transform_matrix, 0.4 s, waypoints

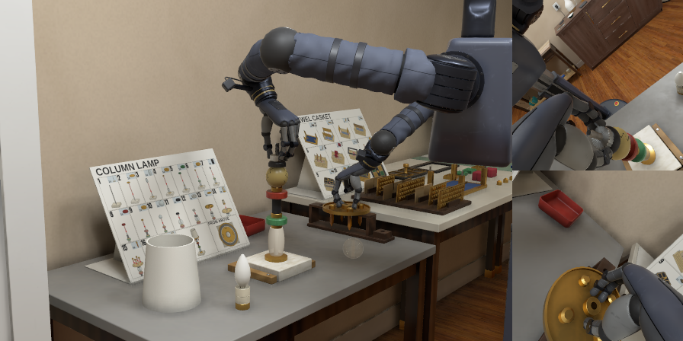R 448 -296 89, 0 0 -100, 99 -16 0, 31, tips 14 23 125, 24 70 126, 6 68 125, -10 43 56, -22 42 51. L 483 122 298, 0 0 -100, 95 -30 0, 29, tips 15 -22 124, 24 -66 126, 6 -65 126, -10 -40 66, -21 -39 60. Base. Camera -208 1562 560, 45 -87 -19, -89 -46 0
right matrix: 0.161 0.987 0.000 0.448 0.987 -0.161 0.001 -0.296 0.001 0.000 -1.000 0.089; gripper: 0.031; thumb: 0.014 0.023 0.125; index: 0.024 0.070 0.126; middle: 0.006 0.068 0.125; ring: -0.010 0.043 0.056; little: -0.022 0.042 0.051
left matrix: 0.297 0.955 0.004 0.483 0.955 -0.297 0.001 0.122 0.002 0.003 -1.000 0.298; gripper: 0.029; thumb: 0.015 -0.022 0.124; index: 0.024 -0.066 0.126; middle: 0.006 -0.065 0.126; ring: -0.010 -0.040 0.066; little: -0.021 -0.039 0.060
base: 0.000 0.000 0.000

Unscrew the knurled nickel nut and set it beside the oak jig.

right matrix: 0.161 0.987 0.000 0.448 0.987 -0.161 0.001 -0.296 0.001 0.000 -1.000 0.090; gripper: 0.040; thumb: 0.015 0.018 0.124; index: 0.023 0.075 0.125; middle: 0.006 0.075 0.125; ring: -0.010 0.040 0.065; little: -0.021 0.040 0.059
left matrix: 0.271 0.963 0.004 0.484 0.963 -0.271 0.001 0.121 0.002 0.004 -1.000 0.297; gripper: 0.011; thumb: 0.017 -0.045 0.118; index: 0.023 -0.057 0.123; middle: 0.006 -0.055 0.122; ring: -0.010 -0.040 0.061; little: -0.020 -0.039 0.055
